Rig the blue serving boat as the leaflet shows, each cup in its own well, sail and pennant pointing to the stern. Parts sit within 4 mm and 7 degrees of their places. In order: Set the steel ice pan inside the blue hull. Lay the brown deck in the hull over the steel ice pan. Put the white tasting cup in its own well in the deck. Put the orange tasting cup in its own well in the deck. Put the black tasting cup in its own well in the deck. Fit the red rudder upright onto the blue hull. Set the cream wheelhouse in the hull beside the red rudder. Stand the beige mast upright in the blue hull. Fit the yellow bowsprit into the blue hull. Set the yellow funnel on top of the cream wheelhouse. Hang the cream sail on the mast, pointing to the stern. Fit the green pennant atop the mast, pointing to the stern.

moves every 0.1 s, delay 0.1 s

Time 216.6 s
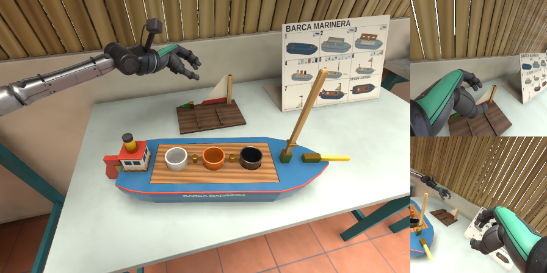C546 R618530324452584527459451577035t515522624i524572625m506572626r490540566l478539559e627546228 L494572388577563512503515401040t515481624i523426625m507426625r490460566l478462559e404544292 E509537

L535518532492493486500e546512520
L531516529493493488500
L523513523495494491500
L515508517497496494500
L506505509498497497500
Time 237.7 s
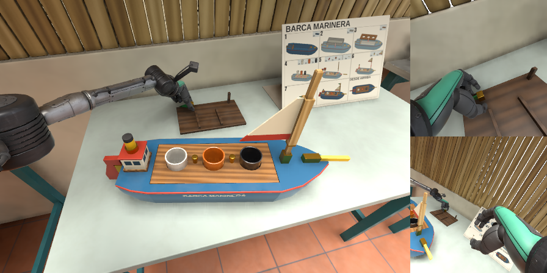C546 R618531324452584527459451577035t515522624i524572625m506572626r490540566l478539559e627546228 L484612399539592507521499402022t515479624i515427625m506457574r490460566l478461560e425549301 E509537

Lt500496500i499504500
Lt500496500
Lt500496500i500504500
Lt500496500i500504500
Lt500496500i500504500
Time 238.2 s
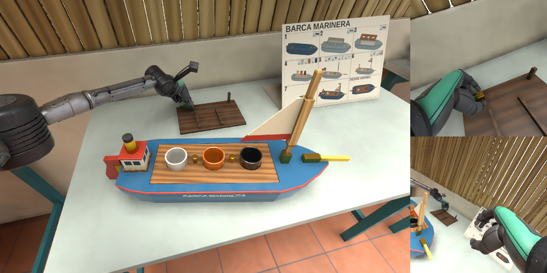C546 R618531324452584527459451577035t515522624i524572625m506572626r490540566l478539559e627546228 L484612399539592507521499402012t515472624i515432625m506457574r490460566l478461560e425549301 E509537

Lt500496500i500504500
Lt500496500i500504500
Lt500496500i501504500
Lt500498500i501505500
Lt500495498i500505498l500500499
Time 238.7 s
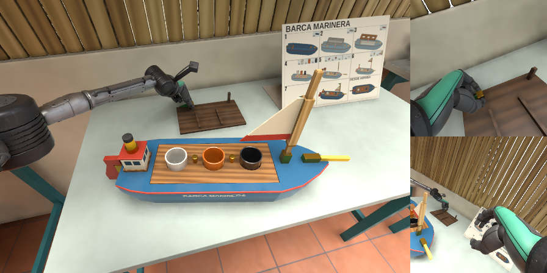C546 R618531324452584527459451577035t515522624i524572625m506572626r490540566l478539559e627546228 L484612399539592507521499402005t515467625i515437626m506457574r490460566l478461560e425549301 E509537

Lt501485494i502515494m500500497r500500497l501500498
Lt503474489i504524489l501500497
Lt503473488i505525489m500500497r500500497
L500495500t503474489m500500497r500500497l501500497
L500487500m500500497r500500497
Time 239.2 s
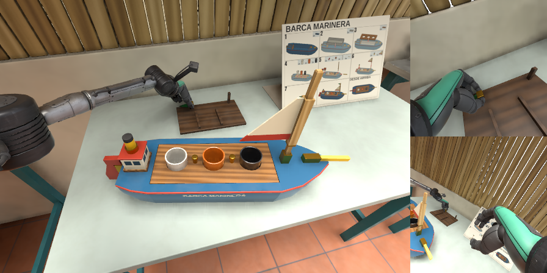C546 R618531324452584527459451577035t515522624i524572625m506572626r490540566l478539559e627546228 L484612399539592507521499402002t515465623i515439625m506457571r490460563l479461557e425549301 E509537

L500482500m500500497r500500497l501499498
L500482500m500500497r500500497l500500498
L500487500
Lm500500497r500499497l500500498
L500498500
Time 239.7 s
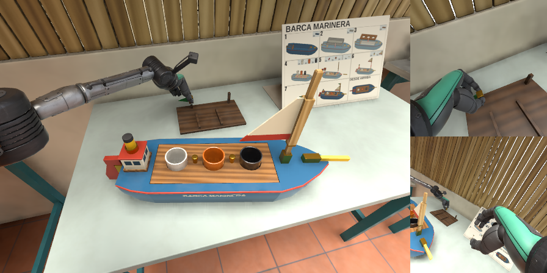C546 R618531324452584527459451577035t515522624i524572625m506572626r490540566l478539559e627546228 L484605399539592507521499402002t515465624i515439625m506456567r490460559l479461554e424546301 E509537

Lm500500497l500499498
hold
Lm500499498r499499499l500499499
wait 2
L504492494500501500500r500499499l500499499
L509483487
